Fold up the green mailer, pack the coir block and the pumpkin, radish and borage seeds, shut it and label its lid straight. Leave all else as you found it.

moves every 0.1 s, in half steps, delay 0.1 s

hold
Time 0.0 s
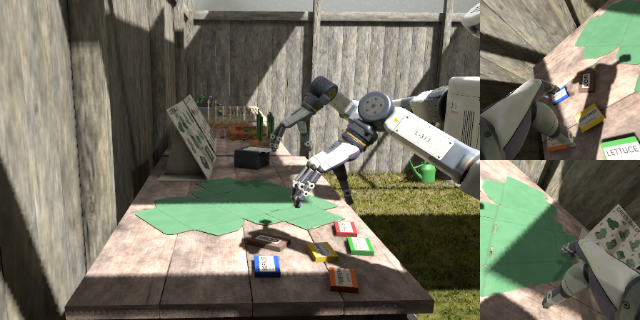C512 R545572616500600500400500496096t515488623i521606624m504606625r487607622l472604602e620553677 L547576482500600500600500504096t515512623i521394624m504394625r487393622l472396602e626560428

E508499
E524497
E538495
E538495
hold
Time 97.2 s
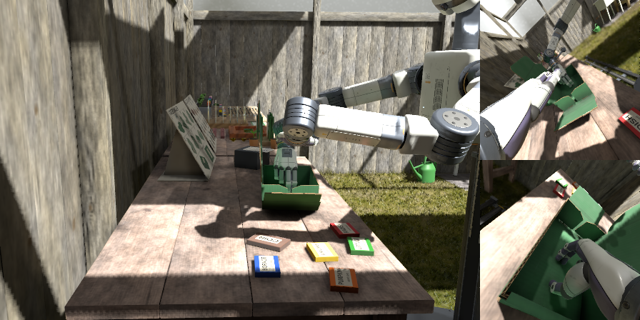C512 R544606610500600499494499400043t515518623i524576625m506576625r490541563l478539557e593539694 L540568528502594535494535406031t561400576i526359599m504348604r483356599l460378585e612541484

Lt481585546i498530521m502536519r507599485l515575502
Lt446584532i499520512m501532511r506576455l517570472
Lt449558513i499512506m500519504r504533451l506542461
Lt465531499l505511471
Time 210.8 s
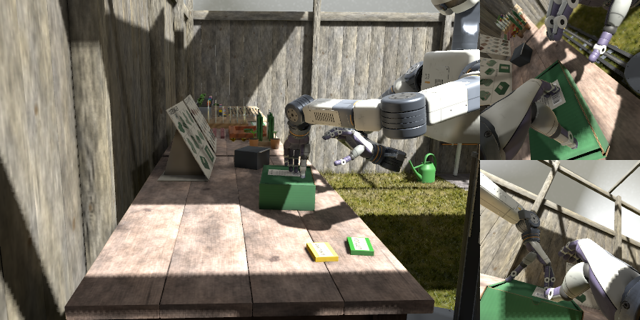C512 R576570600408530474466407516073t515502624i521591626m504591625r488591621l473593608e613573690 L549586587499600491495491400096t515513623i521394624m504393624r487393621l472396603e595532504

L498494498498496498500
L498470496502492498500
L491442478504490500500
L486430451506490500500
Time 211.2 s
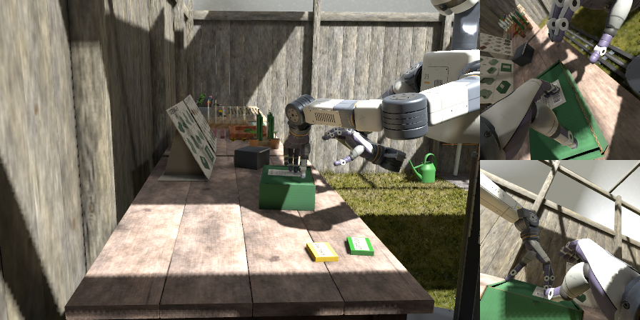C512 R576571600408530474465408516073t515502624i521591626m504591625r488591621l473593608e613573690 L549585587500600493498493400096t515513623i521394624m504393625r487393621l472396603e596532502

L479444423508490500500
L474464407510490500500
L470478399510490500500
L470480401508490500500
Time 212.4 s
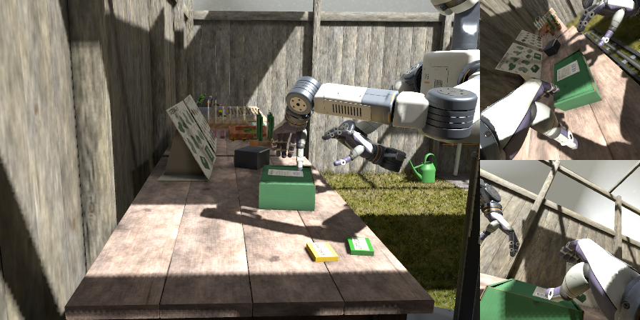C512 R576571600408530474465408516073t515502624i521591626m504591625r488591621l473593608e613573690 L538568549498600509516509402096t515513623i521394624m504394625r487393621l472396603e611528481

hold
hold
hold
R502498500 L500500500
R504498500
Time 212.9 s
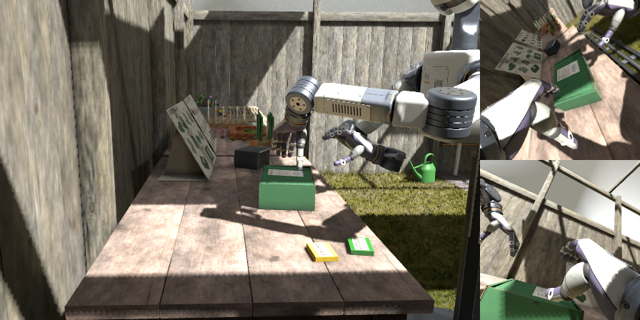C512 R576571600408530474465408516073t515502624i521591626m504591625r488591621l473593608e613573690 L538568549498600509516509402096t515513623i521394624m504394625r487393621l472396603e611528482

hold
hold
hold
hold
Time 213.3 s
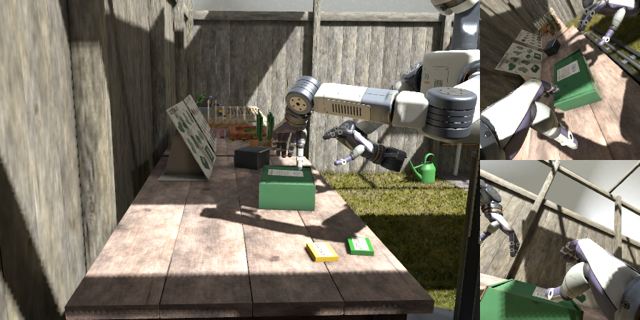C512 R577570600408530474465408516073t515502624i521591626m504591625r488591621l473593608e613573690 L538568549498600509516509402096t515513623i521394624m504394625r487393621l472396603e611528482

hold
hold
hold
hold
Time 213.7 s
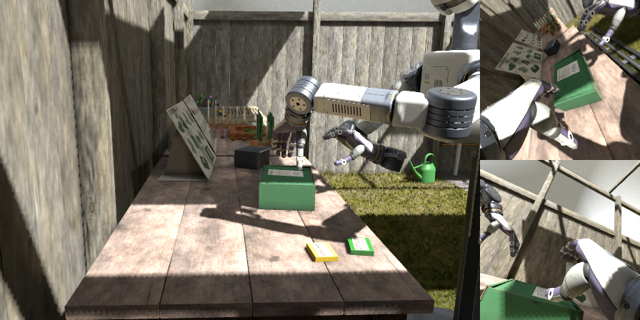C512 R577570600408530474465408516073t515502624i521591626m504591625r488591621l473593608e613573690 L538568549498600509516509402096t515513623i521394624m504394625r487393621l472396603e611528482

hold
hold
hold
hold
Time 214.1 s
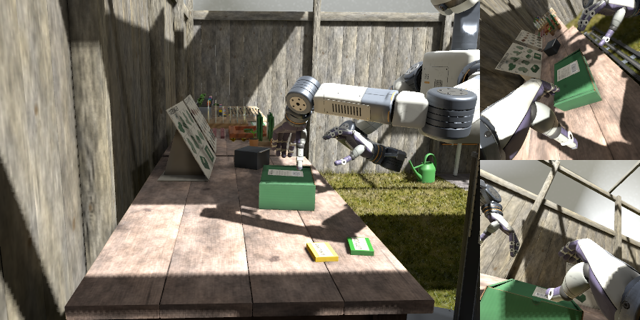C512 R577570600408530474465408516073t515502624i521591626m504591625r488591621l473593608e613573690 L538568549498600509516509402096t515513623i521394624m504394625r487393621l472396603e611528482

done
